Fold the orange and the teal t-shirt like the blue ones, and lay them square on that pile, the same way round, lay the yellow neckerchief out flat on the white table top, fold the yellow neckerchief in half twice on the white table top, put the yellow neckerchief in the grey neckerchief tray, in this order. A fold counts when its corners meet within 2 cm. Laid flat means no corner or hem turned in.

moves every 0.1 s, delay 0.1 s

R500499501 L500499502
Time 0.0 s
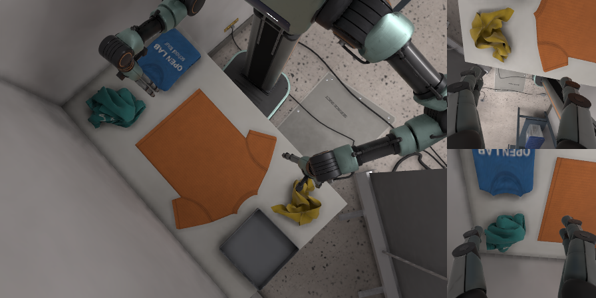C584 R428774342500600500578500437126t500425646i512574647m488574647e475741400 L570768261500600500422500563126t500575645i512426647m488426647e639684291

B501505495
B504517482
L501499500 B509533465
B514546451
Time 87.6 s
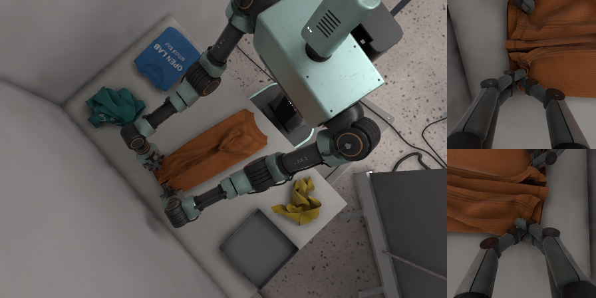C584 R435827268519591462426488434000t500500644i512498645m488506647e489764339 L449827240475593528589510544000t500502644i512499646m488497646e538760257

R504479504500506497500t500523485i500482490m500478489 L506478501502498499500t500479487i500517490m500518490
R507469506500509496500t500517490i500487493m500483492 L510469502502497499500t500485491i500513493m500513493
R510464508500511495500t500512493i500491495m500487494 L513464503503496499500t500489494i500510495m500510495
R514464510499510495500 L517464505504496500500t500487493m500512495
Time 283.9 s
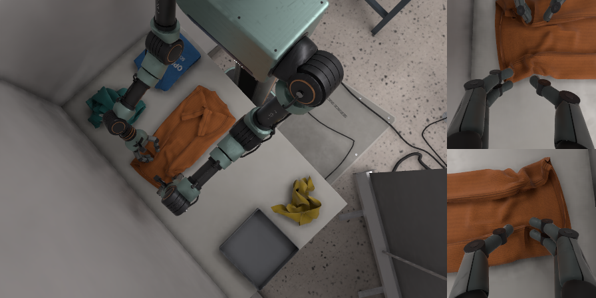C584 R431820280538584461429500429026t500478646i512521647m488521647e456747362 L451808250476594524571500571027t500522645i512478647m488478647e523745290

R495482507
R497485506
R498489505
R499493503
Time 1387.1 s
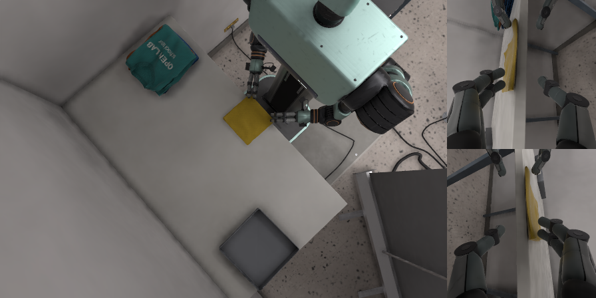C584 R536833343489526404475406477054t500464646i512535647m488535647e561741416 L558833319403525503525594523054t500536645i512465646m488465646e635743331

R497503494 L495504496
R495504492 L493505495
R495505493 L494505494
R495506495 L495506495
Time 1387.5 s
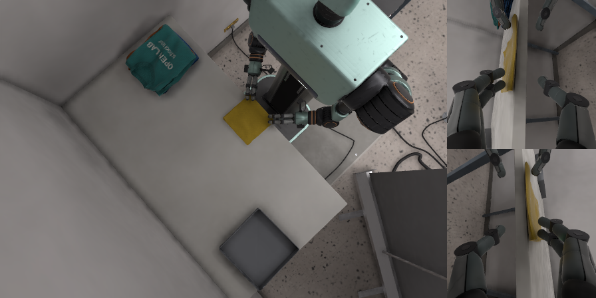C584 R534834341490526404475406477054t500464646i512535647m488535647e560742414 L556834317403525503525594523054t500536645i512465646m488465646e634744330

R496507496 L496507495
R498506497 L498507497
R500505498 L500506499
R501504499 L501505500
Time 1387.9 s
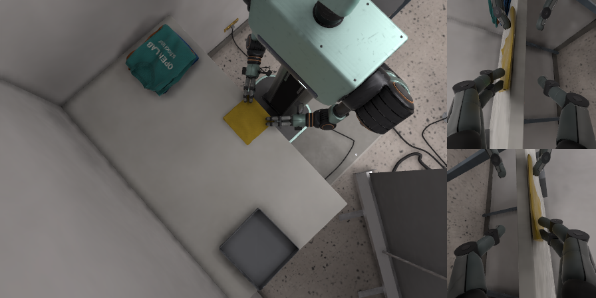C584 R532836339490526404475406477054t500464646i512535647m488535647e558745413 L554836316403525503525594523054t500536645i512465646m488465646e632746328

R501504500 L501504500
hold
hold
R502501501 L502502501
R503501501 L503502501
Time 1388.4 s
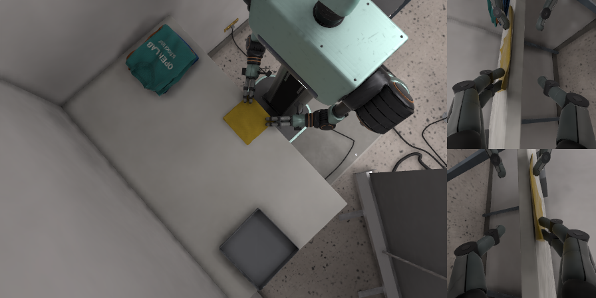C584 R532837339489526404475406477055t500464646i512535647m488537647e557746412 L554837316403525503525594523054t500536645i512465646m488464646e631747327

R504501502m500497500 L504501502
R504501503 L505501503m500502500
R505501503 L505501503m500503500
R505501503m500496499 L504501503
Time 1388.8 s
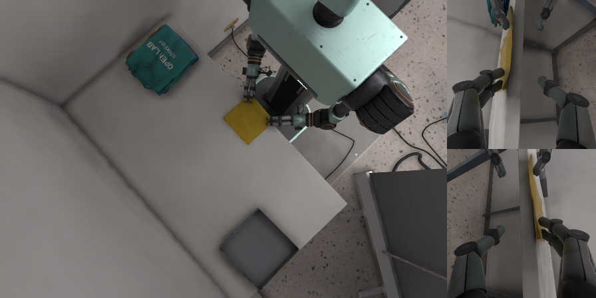C584 R533837340489526404475406477055t500464646i512535647m488537647e557745412 L555837316403525503525594523055t500536645i512465646m488463647e631747327

R505501503 L504501503
R504501503m500495499 L504501503m500503500
R504501503 L505501503
R504501503 L504501503m500504500
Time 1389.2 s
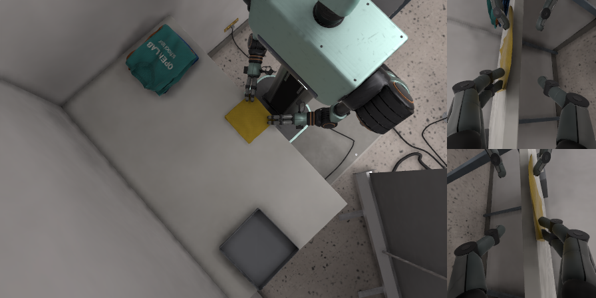C584 R534837341489526404475406477055t500464646i512535647m488537647e557745412 L556837317403525503525594523055t500536645i512465646m488464647e632746328

R504501502m500494500 L503502502
L502502501
hold
Rm500494499
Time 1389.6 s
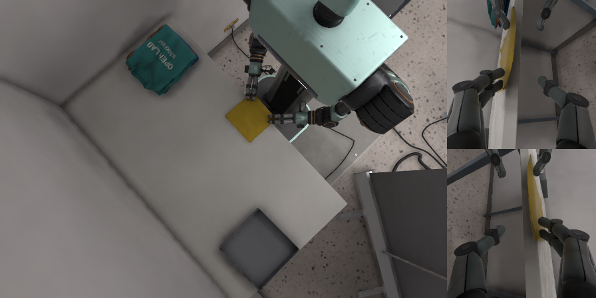C584 R535837342489526404475406477055t500464646i512535647m488536647e558745413 L557837318403525503525594523055t500536645i512465646m488464647e632746328

Lm500505499
Rm500493499
Rt500504500i500495500m500497500 L502501500t500496500i500504500m500507499
R501500500t500505500m500499500 L501500500t500495500i500505500m500501500
R501498500t500505500i500495500 L501499500
R501497500t500505500i500494500m500499500 L501498500t500495500i500505500
R501496499t500505500i500494500 L501497499t500495500i500505500
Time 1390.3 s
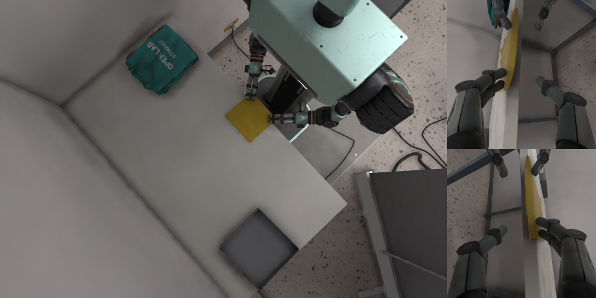C584 R535836342490527404475406477048t500468646i512531647m488536647e558744413 L557837318403525503525594523048t500532645i512469646m488464647e632746328

R501496499t500506500i500494500 L501497499t500495500
R501497499t500506500i500494500 L501497500t500495500i500504500
R501497500t500506500i500494500 L501497500t500495500i500504500
R500497499t500506500i500494500 L500497500t500495500i500504500
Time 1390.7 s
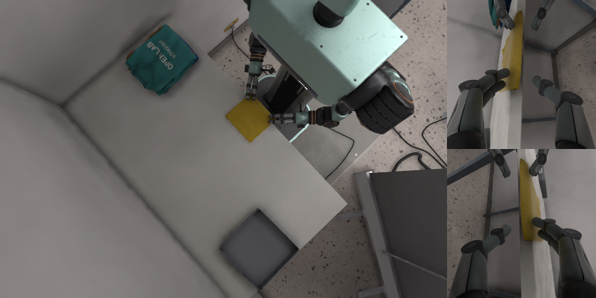C584 R535835342489527404475406477038t500475646i512524647m488536647e559743414 L557835318403525503525594523040t500526645i512473646m488465647e633745329

R501497499t500506500i500494500 L500497499t500495500i500504500
R500497499t500506500i500494500 L500498500t500495500i500504500
R500497499t500506500i500494500 L501498499t500495500i500504500
R500498499t500505500i500494500 L501498499t500495500i500504500
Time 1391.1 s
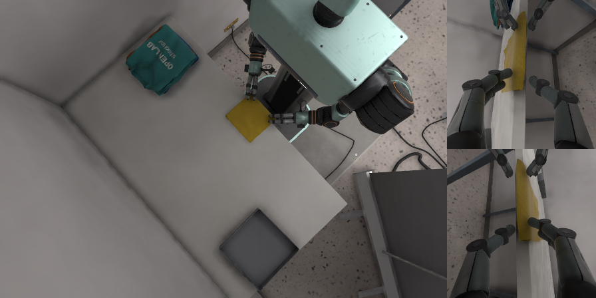C584 R535833342489526404475406477027t500482646i512517647m488536647e560742414 L557834318403525503525594523032t500520645i512478646m488465647e634744330

R501498500t500505500i500494500 L501498499t500495500i500504500
R501497500t500505500i500494500 L500498500t500495500i500504500
R501497499t500505500i500494500 L500498499t500495500i500504500
R500497499t500505500i500494500 L500498499t500495500i500504500
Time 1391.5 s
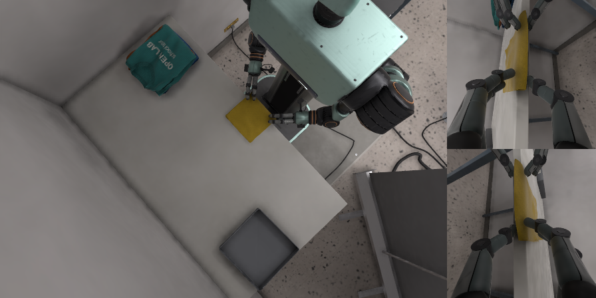C584 R534832342490527404475406477018t500488646i512511647m488536647e561741415 L556832318403525503525594523024t500514645i512482646m488465647e635743331

R500497499t500505500i500494500 L500497499t500495500i500504500
R500497499t500506500i500493499 Lt500495500i500504500
R501498499t500506500i500492499 L501498500t500495500i500504500
R501498499t500507499 L501498500t500495500i500504500
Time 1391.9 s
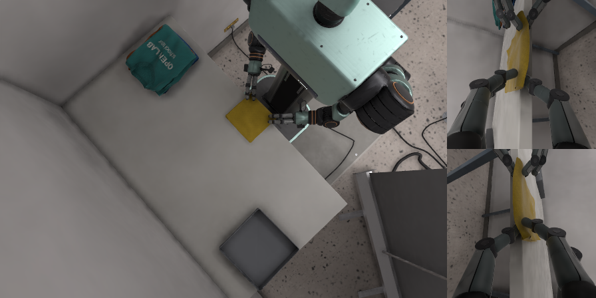C584 R534831341490526404475406477013t500492647i512508648m488536647e561741416 L556831317403525503525594523016t500509645i512487646m488465647e635742332

R501498499t500509496i500491496m500494499 L501498499t500495500i500504500
R500498499t500518490i500483491m500486497 L500499499t500495500i500505500
Ri500483492 Li500505500
Rt500517491i500482492m500490498 Li500506500
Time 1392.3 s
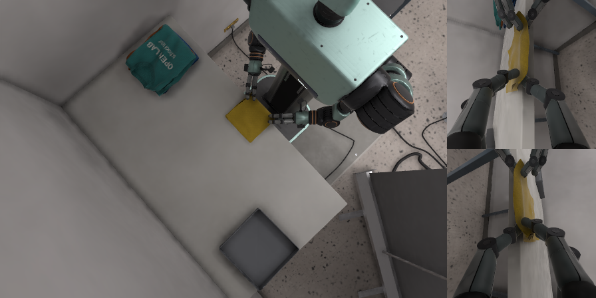C584 R534830341490527404474406477006t500494646i512507648m488528645e562740416 L556830317403525503525594523011t500505646i512489647m488465647e636741332

Rt500519490i500480491m500493499 Li500507499
Rt500522488i500477489m500492499 Li500508499
Rt500525485i500475487m500491498 Lt500496498i500504498m500501500
Rt500527483i500472486m500490497 Lt500486492i500512494m500510498
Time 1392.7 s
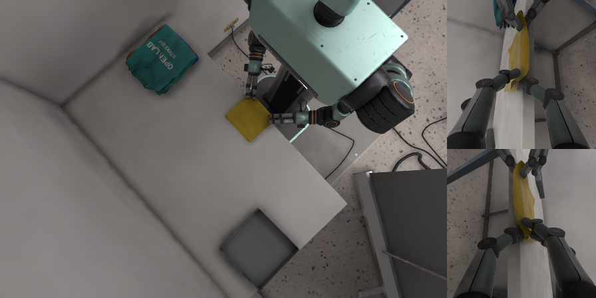C584 R534830341490527404474406477001t500496646i512507648m488520644e562740416 L556830317403525503525594523010t500505647i512491649m488465647e636741332

Rt500530480i500470484m500489496 Lt500475485i500520489m500519496
Rt500530481 L501500499t500469479i500526485m500524493
L501500499i500527486m500517495
Lt500472481m500511497
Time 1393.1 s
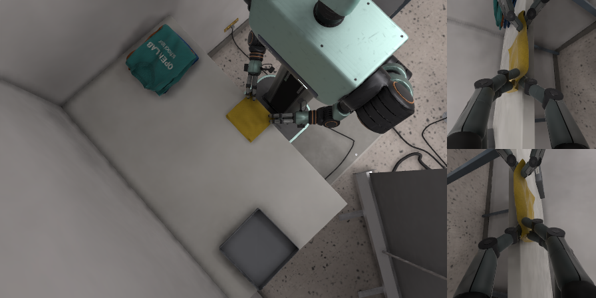C584 R534830341490527404474406476000t500497645i512508649m488516643e562740416 L556830317403525503525594523000t500501645i512489648m488482643e636741332

Li500530486
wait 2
Lm500506498
hold
R500498499 L502500500501500499500
R500496499500500499500 L502497500501501499500
R501493499502500498500 L502493500502502498500
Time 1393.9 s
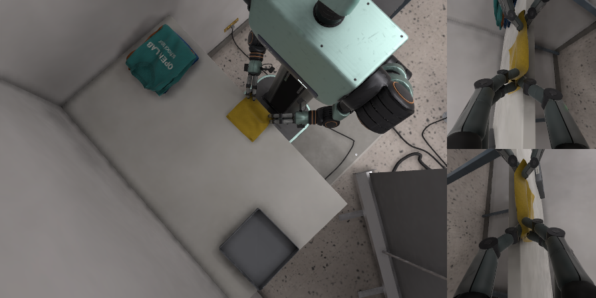C584 R534829341490527404475406477000t500497645i512508649m488516643e562740416 L556830317403526503526594523000t500500645i512489648m488485642e636741332

R501490500503500497500 L502489499504502498500
R500486499504499495500t500526483i500471485m500494498 L500486497505502496500
R496483496504499494500t500521488i500476488m500499500 L497484494506503496500t500476484i500528487m500503499
R493483494505499494500t500520489i500476489 L494484492506504496500t500475483i500530486m500504499
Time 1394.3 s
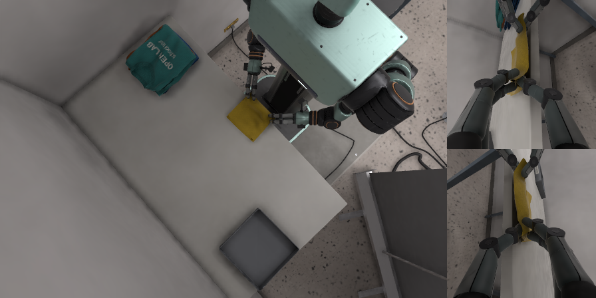C584 R534825340492531405470408473000t500497645i512508649m488516643e565735419 L555825317405529507530591527000t500500645i512489648m488485642e639737335

R491484492505499494500t500515493i500481492m500503502 L493485490507504496500t500474481i500531485m500505498
R491484491504499494500t500518490i500478490m500500501 L492485490506503496500
R491484491504499495500t500521488i500476488m500497499 L493485490506503496500m500506498
R492485492504499495500t500523486i500473487m500493498 L493486491506502496500
